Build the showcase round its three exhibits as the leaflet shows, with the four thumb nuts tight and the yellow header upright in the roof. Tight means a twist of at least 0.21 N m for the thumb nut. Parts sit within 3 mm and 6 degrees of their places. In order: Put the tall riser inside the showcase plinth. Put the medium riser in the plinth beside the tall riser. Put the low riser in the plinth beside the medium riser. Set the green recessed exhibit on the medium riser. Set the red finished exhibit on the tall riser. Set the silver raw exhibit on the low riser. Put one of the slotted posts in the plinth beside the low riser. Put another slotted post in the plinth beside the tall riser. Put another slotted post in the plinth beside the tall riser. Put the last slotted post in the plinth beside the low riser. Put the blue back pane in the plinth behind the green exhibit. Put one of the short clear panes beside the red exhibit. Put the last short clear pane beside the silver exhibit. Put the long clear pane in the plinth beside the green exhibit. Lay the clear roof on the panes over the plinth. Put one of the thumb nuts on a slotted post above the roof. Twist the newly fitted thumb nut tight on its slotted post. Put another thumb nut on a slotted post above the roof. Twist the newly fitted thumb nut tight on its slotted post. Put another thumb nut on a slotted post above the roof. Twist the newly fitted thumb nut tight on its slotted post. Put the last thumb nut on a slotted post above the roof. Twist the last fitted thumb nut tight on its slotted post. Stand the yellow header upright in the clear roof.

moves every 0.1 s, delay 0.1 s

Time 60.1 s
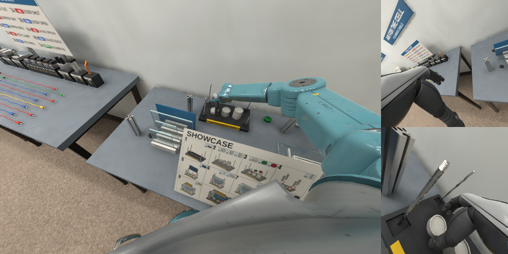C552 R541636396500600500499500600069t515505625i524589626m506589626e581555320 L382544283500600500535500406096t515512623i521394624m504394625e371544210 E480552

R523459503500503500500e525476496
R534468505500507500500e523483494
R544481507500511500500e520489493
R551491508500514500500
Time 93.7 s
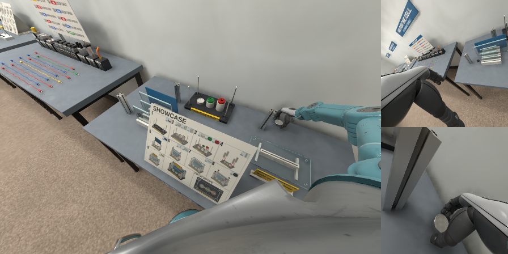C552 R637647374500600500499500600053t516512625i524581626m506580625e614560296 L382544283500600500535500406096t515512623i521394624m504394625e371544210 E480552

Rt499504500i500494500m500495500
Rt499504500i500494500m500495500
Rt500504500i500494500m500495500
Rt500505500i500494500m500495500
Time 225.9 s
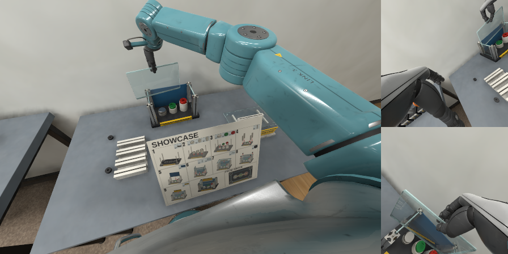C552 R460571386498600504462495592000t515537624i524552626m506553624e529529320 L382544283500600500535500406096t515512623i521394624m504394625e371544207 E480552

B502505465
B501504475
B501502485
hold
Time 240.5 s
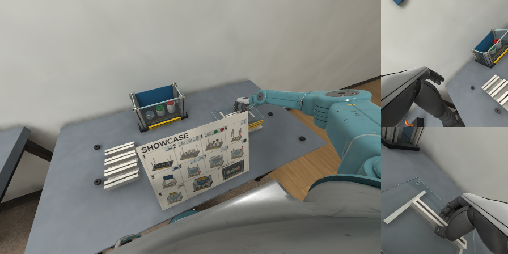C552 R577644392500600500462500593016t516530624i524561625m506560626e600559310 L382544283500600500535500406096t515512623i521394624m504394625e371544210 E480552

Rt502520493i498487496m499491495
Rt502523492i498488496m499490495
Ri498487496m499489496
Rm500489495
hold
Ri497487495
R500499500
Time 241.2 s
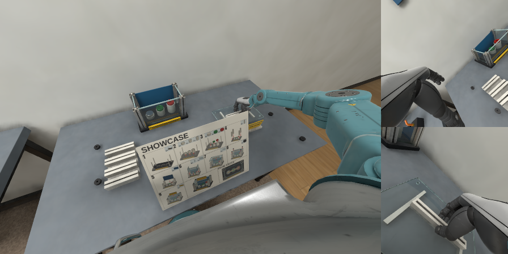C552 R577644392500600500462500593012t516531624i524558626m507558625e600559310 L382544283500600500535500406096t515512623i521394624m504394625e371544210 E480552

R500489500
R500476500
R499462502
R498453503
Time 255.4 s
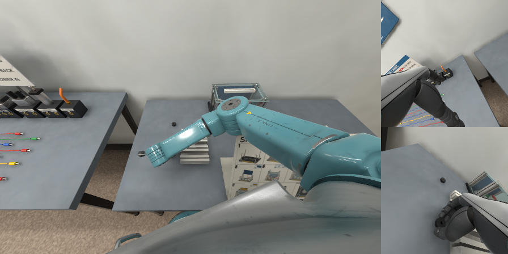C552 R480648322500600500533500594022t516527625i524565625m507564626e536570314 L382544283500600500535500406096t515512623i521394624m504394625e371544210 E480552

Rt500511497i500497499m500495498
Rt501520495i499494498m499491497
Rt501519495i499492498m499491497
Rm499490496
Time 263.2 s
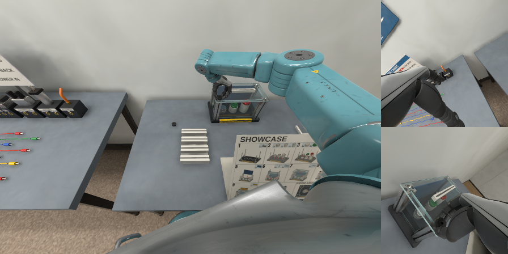C552 R540606382499600500599501511019t513529624i523563624m506563624e560544326 L382544283500600500535500406096t515512623i521394624m504394625e371544210 E480552

R500499500500527499500
R500497500
hold
hold
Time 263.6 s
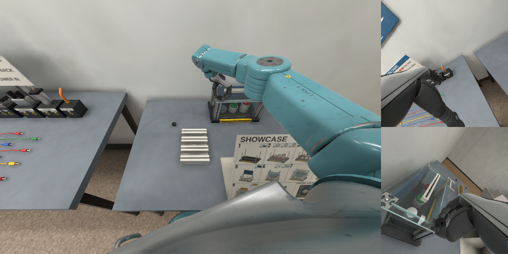C552 R540605382500600500598500481019t514529624i523563624m506563625e551545325 L382544283500600500535500406096t515512623i521394624m504394625e371544210 E480552

hold
R500499500t504522493i499491497m500490496
R500500500t502509498i499496499m500496499
Rt500499500i500501500m500501500
Rt500499500
R500500500500499500500t500499500i500502500m500502500
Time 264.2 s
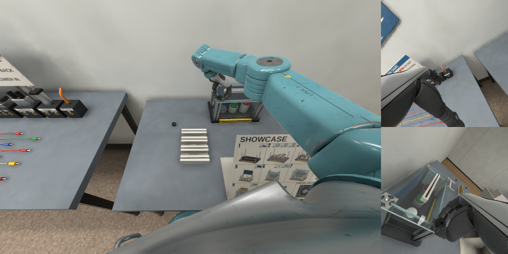C552 R540605382500600500598500481021t514528624i523564625m506563625e550546325 L382544283500600500535500406096t515512623i521394624m504394625e371544210 E480552

R500500500500496500500t500498500i500502500m500502500
R500500501500483500500t500495500i500504500m500505500e522492502
R500500500500469500500t501494500i500506501m500507500
R501501498499461500500t501496500m500506500
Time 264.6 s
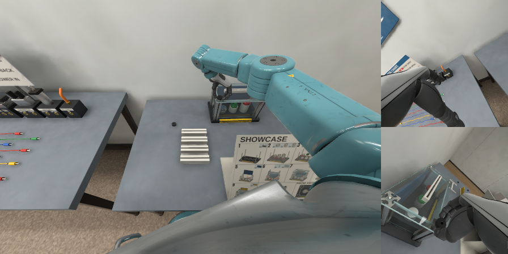C552 R540605382500600501600500491027t514525624i523567625m506567625e554544325 L382544283500600500535500406096t515512623i521394624m504394625e371544210 E480552

R501500499499453501500m500503500
R500500500500446501500e553488492
R500500499500443500500
R500501498500443500500
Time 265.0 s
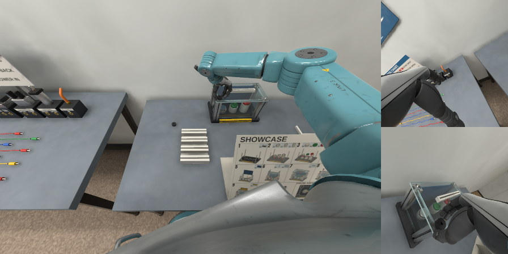C552 R540605382500600500584500555036t515521624i523572626m506572625e575540324 L382544283500600500534500406096t515512623i521394624m504394625e371544210 E480552

R500500499499443501500e549494481
R501500500499443501500
R501500500500444501500
R501500500500446501500e526493484
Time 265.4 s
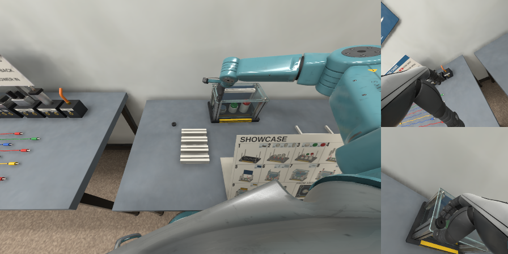C552 R540606381501600499516501599036t515521624i523572626m506572625e594537317 L382544283500600500534500406096t515512623i521394624m504394625e371544210 E480552

R500500500500453501500
R500499502500461501500
R501500502500466501500
R501499502500467500500
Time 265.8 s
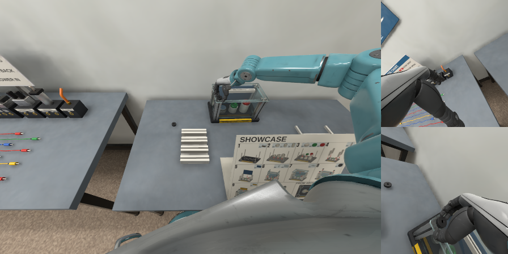C552 R540606381501600499445501583036t515521624i523572626m506572625e602537312 L382544283500600500535500406096t515512623i521394624m504394625e371544210 E480552

R501499501500466500500
R500500501500466500500e492519504
R500500501500464500500e485525508
R500501501500457500500e472527514
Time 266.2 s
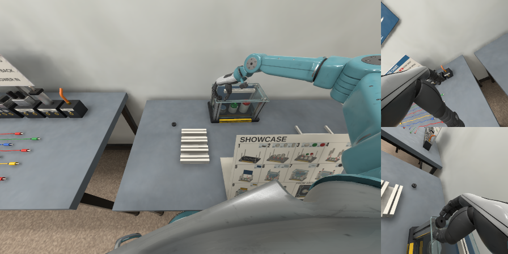C552 R541606382501600500416501554036t515521624i523572626m506572625e600541313 L382544283500600500535500406096t515512623i521394624m504394625e371544210 E480552

R500501501500454501500
R499501499500468501500
hold
hold
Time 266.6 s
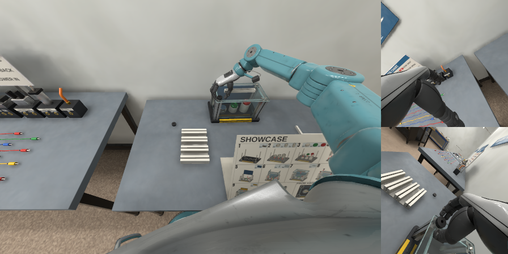C552 R541605382499600500400499501036t515521624i523572626m506572625e588548319 L382544283500600500535500406096t515512623i521394624m504394625e371544210 E480552

R501500500500500499500
hold
hold
hold
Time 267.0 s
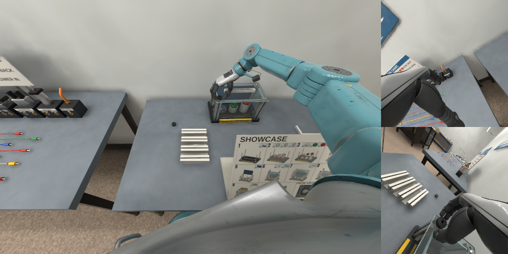C552 R541605382500600500400500499036t515521624i523572626m506572625e587548319 L382544283500600500534500406096t515512623i521394624m504394625e371544210 E480552

R499500500t500504500i500496500m500498500
R498500501t500506500i500494500m500492500
R498500501500501500500m500490500
Rt500505500i500494500m500495500
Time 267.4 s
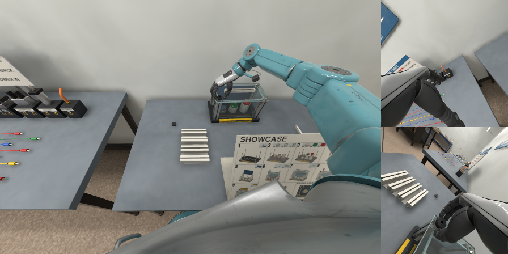C552 R540605382500600500400500499028t515525624i523568626m506568625e587548320 L382544283500600500535500406096t515512623i521394624m504394625e371544210 E480552

Rt500504500m500496500
R501500500500501500500t500502499i500498499m500498499
R501500500500504500500t501508498i500496498m500495498
R501501500500509500500t501513496i499493498m500493497
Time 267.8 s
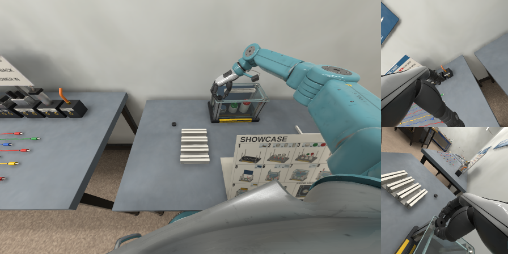C552 R540605382500600500400500502022t515527624i524565625m506564625e588548319 L382544283500600500535500406096t515512623i521394624m504394625e371544210 E480552

R501500500500523499500t501515496i499493498m500492497
R501500500500538499500i499492498
R501500499501543500500t502516496m499491497
R501500499501541501500
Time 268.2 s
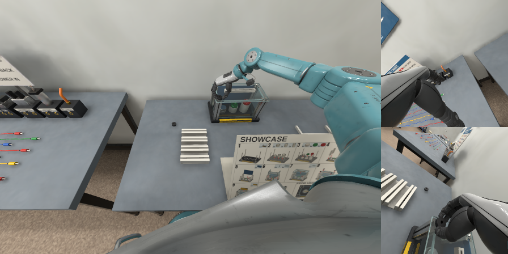C552 R540605382501600500408502539020t515529624i524564625m507564625e596547315 L382544283500600500534500406096t515512623i521394624m504394625e371544210 E480552

R500500499500539501500i498492497e515487491
R500500499500538501500i498491497
R500500499500538500500
R499500499500538500500
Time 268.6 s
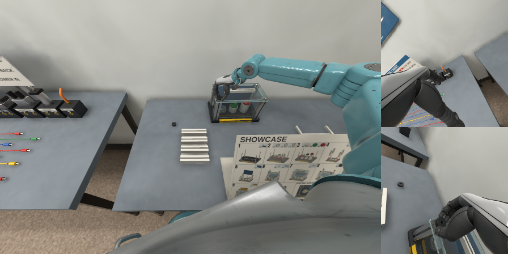C552 R540606382500600499448501586019t514530624i524565625m506564625e603542311 L382544283500600500535500406096t515512623i521394624m504394625e371544210 E480552

R499500500500543500500
R499500500501550500500
R499500500501555500500
R499500500500557499500
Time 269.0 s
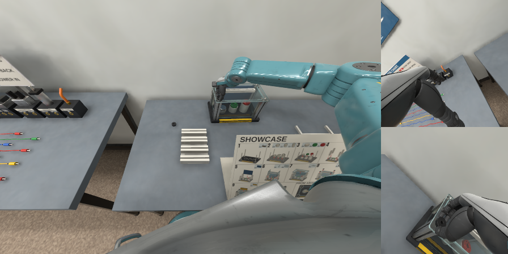C552 R540606382499600500504500600019t514529624i524564625m506564625e599543314 L382544283500600500535500406096t515512623i521394624m504394625e371544210 E480552

R499500501500558499500
R499500501500558499500e449505519
R499499501500557499500t504516495i498493498
R499499501500557499500
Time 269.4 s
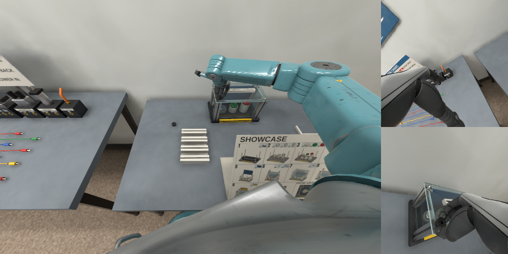C552 R540606382499600500576500565019t514529624i524564625m506563625e582547322 L382544283500600500535500406096t515512623i521394624m504394625e371544210 E480552

R499500500500552499500
R499499500500545500500
R499499501499539500500
R499500501499529500500
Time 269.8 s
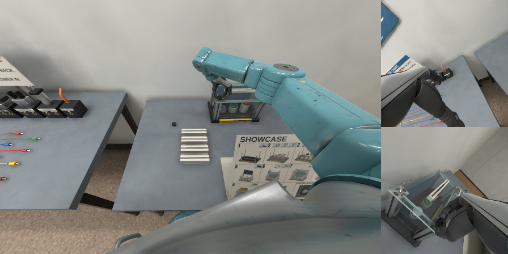C552 R540606382499600500600501500020t514529624i523564625m506563625e561549325 L382544283500600500535500406096t515512623i521394624m504394625e371544210 E480552

R499499500500515499500
hold
hold
hold
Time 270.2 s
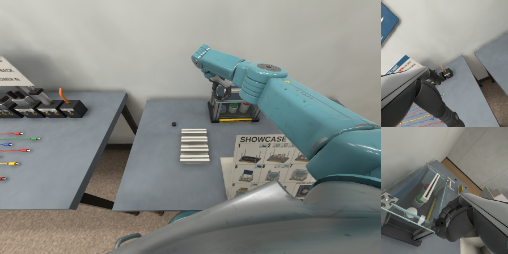C552 R540606382500600500598500480020t514529624i523564625m506563625e550549324 L382544283500600500534500406096t515512623i521394624m504394625e371544210 E480552

R499500500500499500500t503512496i499494498m500494497
R499500501500495500500t501504499i500498499m500498499
R499499501499483501500t500499500i500501500m500501500e524498502
R500499501499470501500t500498500i500501500m500501500
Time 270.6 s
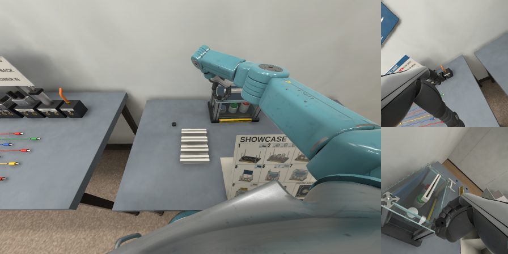C552 R540606382501600501599500485021t514529624i523565625m505564625e551549324 L382544283500600500535500406096t515512623i521394624m504394625e371544210 E480552

R500500500499461500500t500498500i500501500m500501500
R500500499500453500500t500498500i500502500m500502500e550494497
R500500498500447500500t500495500i500506500m500506500
R500500498499443500500m501507499
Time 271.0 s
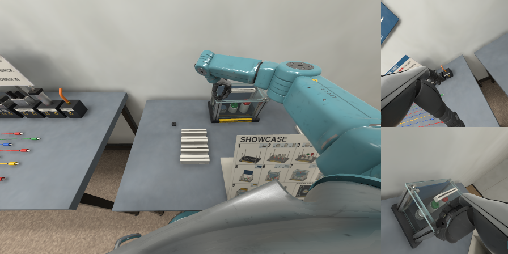C552 R540606382501600501590499544026t514526624i523567625m505567626e569548324 L382544283500600500534500406096t515512623i521394624m504394625e371544210 E480552

R500500499499442500500t501496500m501505500
R500500500499443501500e549492481
R501500499499443501500
R501500499499442501500
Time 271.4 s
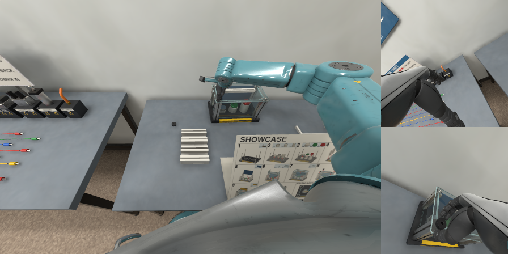C552 R540606382501600500529500596036t515521624i523572625m506573625e590546318 L382544283500600500534500406096t515512623i521394624m504394625e371544210 E480552

R501500500500443501500e529492483
R501500501500451501500
R501499502500459501500
R501499502500462501500
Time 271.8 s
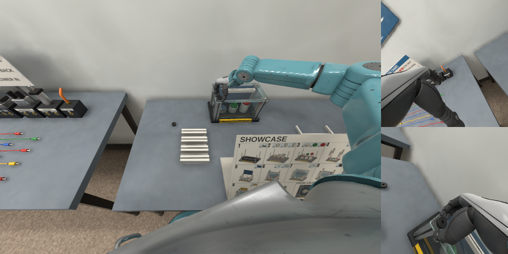C552 R540606381501600499455501589036t515521624i523572625m506573625e602542312 L382544283500600500534500406096t515512623i521394624m504394625e371544210 E480552

R501499502500463501500
R501500502500463500500
R500500501500462500500
R499499501500458500500e474520513
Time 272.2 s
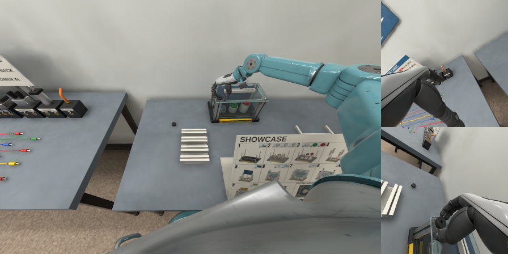C552 R540606382501600500416501554036t515521624i523572625m506573625e601544312 L382544283500600500535500406096t515512623i521394624m504394625e371544210 E480552

R500500501500452500500
R500502499500461501500
R498500499500480501500
hold
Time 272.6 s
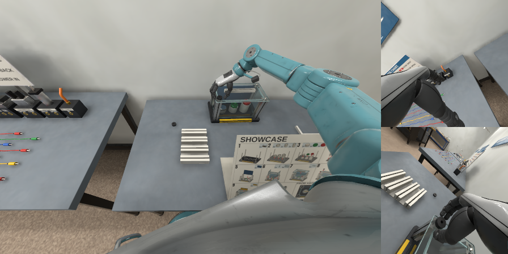C552 R540606382499600500400499500036t515521624i523572625m506573625e588550318 L382544283500600500535500406096t515512623i521394624m504394625e371544210 E480552

hold
hold
hold
Rm500499500
R501500500t500506501i501495501m500493500
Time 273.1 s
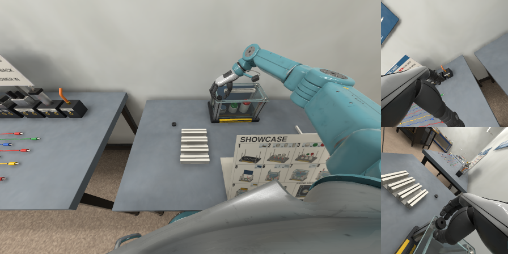C552 R540606382500600500400500499036t515521624i523572625m506573625e586550319 L382544283500600500534500406096t515512623i521394624m504394625e371544210 E480552

Rt500507501i501493501m500492500
R501500501500501500500t500505499i500498499m500498499
Rt500502500i500497500m500498500
R501500500500501500500t500502500i500498500m500499500
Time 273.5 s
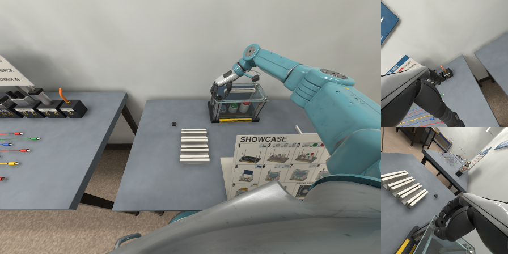C552 R540606382500600500400500499025t515527624i524567625m506567625e586550319 L382544283500600500535500406096t515512623i521394624m504394625e371544210 E480552

R501500500500502500500t501507499i499494499m500496499
R501500500500504500500t501514496i499491497m500493497
R500500500500508500500t501517495i498489497m500491497
R501500500500524499500
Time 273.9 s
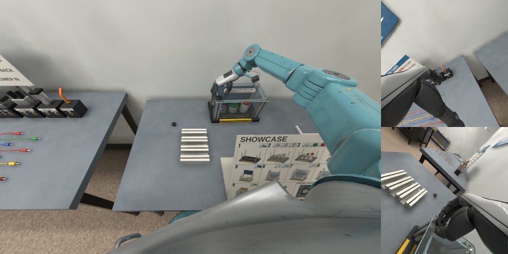C552 R540606382500600500400500504020t515530624i524566625m506565625e587550319 L382544283500600500535500406096t515512623i521394624m504394625e371544210 E480552

R501500500500540499500t502516495
R501500500501545500500
R501500500501542501500m499492497
R500500500500540501500
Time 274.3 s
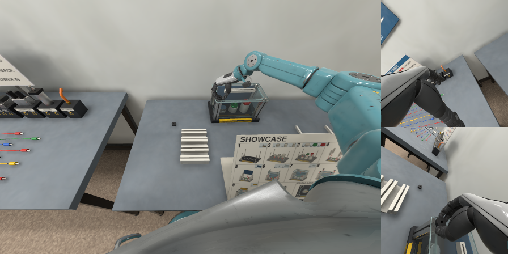C552 R540606382501600500416501554020t515530624i524565626m507565625e599549313 L382544283500600500534500406096t515512623i521394624m504394625e371544210 E480552

R500500499500540500500
R500500500500541500500
R500500500500543500500
R500500500501548500500
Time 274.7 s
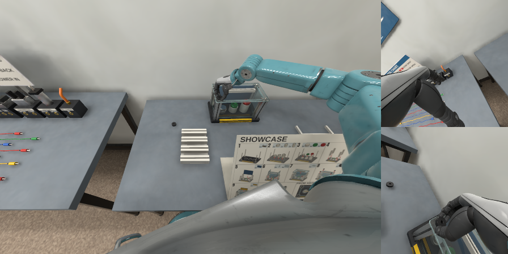C552 R540606381501600499466501594020t515530624i524565626m506564625e603547311 L382544283500600500535500406096t515512623i521394624m504394625e371544210 E480552

R500500501501553500500
R500500501501556500500
R500500501500557500500
R500500501500557500500e453505520
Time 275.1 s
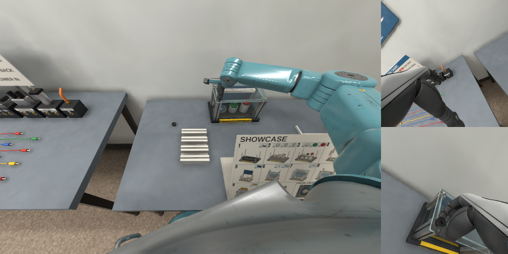C552 R540606382500600500533500594020t515529624i524565625m506564625e595550316 L382544283500600500535500406096t515512623i521394624m504394625e371544210 E480552

R500500501500557500500
R500499501500557499500
R500500501500556499500
R500500501500549500500
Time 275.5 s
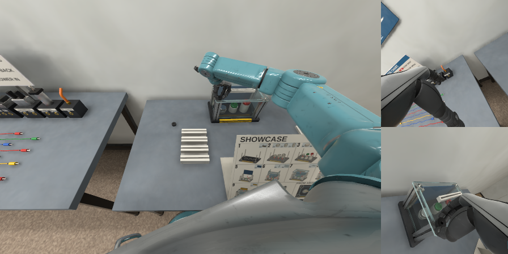C552 R540606382500600500591500540020t514529624i523564625m506564625e574553323 L382544283500600500535500406096t515512623i521394624m504394625e371544210 E480552

R500499501500541500500
R500499501500535500500
R500500501500523500500
hold
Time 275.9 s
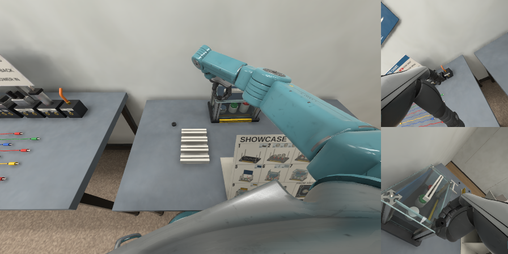C552 R540606382500600500599500484020t513529624i523564625m506564625e553552324 L382544283500600500535500406096t515512623i521394624m504394625e371544210 E480552

Rt504515496i499494498m500495498
Rt504513497m500496499
Rt505515496m500495498
Rt503508498i500496499m500497499
R501500500500499500500t500501500i500499500m500499500
